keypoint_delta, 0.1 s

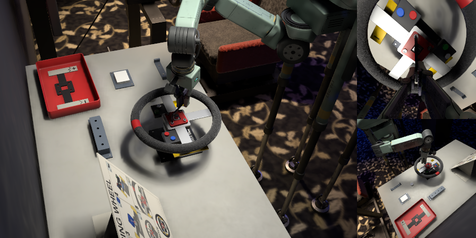R 49 838 901, 7 99 13, -85 -1 52, 4. Base. Camera 1844, 3 71 70, 100 -4 0

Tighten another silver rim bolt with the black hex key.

R512500487505500485523500491 B500500500
